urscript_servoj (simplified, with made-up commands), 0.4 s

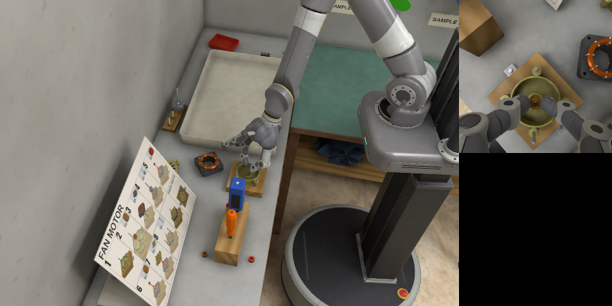R joints 31 37 30 135 28 -5 21, 504 47 91, 30 23 -93, 58 -81 -1, 11, tips 0 -19 176, 30 109 169, 0 16 178, -30 109 169. Torso joints 854. Camera 572 1062 1255, 0 -67 -74, -100 -4 3
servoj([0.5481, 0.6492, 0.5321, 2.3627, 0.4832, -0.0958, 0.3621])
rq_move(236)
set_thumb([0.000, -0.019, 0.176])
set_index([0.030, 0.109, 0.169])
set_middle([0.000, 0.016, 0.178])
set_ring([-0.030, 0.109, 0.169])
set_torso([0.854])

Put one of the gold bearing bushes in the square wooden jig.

servoj([0.5534, 0.7208, 0.5310, 2.3521, 0.4770, -0.1599, 0.3686])
rq_move(255)
set_thumb([0.000, -0.014, 0.175])
set_index([0.030, 0.115, 0.165])
set_middle([0.000, 0.009, 0.176])
set_ring([-0.030, 0.115, 0.165])
